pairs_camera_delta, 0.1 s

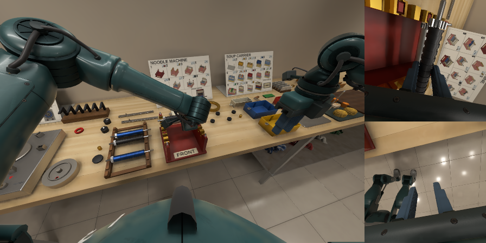R 309 22 375, -1 75 66, 96 -17 20, 32. L -2 -21 527, -20 4 98, -18 -98 0, 24. Base. Head 0 42. Camera 492, 0 -74 -67

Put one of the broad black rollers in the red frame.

R: position x=-1 y=+0 z=+0 | L: position x=+12 y=+1 z=+12 rotation rx=+3.0 ry=-0.3 rz=+0.4 grip=-24 | base forward=+0 left=+0 turn_left=+0.0
